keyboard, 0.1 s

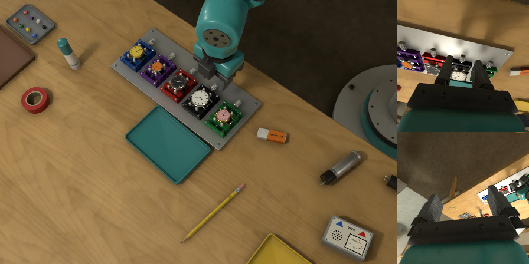R 20 578 873, 0 100 0, 36 0 -93, 94. L -36 839 533, -10 100 2, 75 9 -66, 41. Camera 1699, -8 90 43, 100 9 0

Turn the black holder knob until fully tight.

L> f1 i1
